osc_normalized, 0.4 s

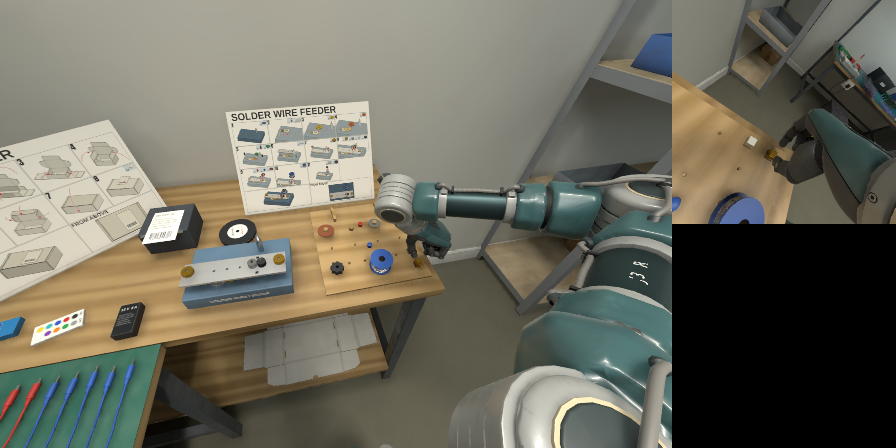R 367 -438 55, 0 1 -100, -33 -94 -1, 8, tips 15 31 123, 16 63 124, 6 44 74, -10 40 66, -21 39 59. Base. Head -31 44. Camera 122 -47 554, 61 -37 -70, -52 -86 0

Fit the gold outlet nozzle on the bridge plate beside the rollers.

[-0.006, -0.002, -0.016, 0.000, 0.000, 0.000, 0.72, -0.003, -0.003, 0.006, 0.000, 0.000, 0.000, 0.000, 0.000, 0.000, 0.000, 0.000, 0.000, 0.000, 0.000, 0.000, 0.000, 0.000, 0.000, 0.000, 0.000]
